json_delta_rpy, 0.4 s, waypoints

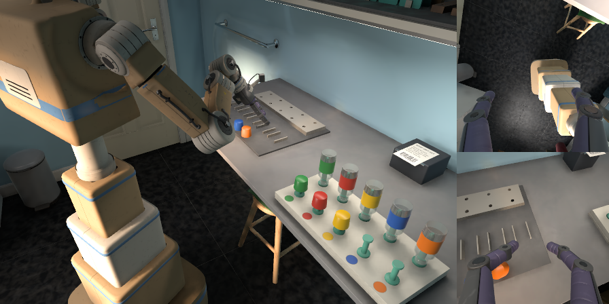R 456 -388 129, 41 -42 -81, -71 -70 0, 47, tips 0 -32 146, 0 31 147. L 272 215 200, 0 0 -100, 0 -100 0, 126, tips 0 75 146, 0 -74 147. Base. Camera -397 -902 671, 64 51 -57, 60 -80 -4

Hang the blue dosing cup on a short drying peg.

{"right": {"position": {"x": 27.7, "y": 154.5, "z": -57.8}, "rotation": {"roll": -5.4, "pitch": -5.2, "yaw": -3.3}, "thumb": {"thumb_x": 0.0, "thumb_y": 0.1, "thumb_z": 0.0}, "index": {"index_x": 0.0, "index_y": 0.8, "index_z": 0.0}}, "left": {"position": {"x": 0.0, "y": 0.5, "z": -0.1}, "rotation": {"roll": -0.1, "pitch": 0.1, "yaw": 0.0}}, "base": {"forward": -0.3, "left": -0.1, "turn_left": 0.0}}
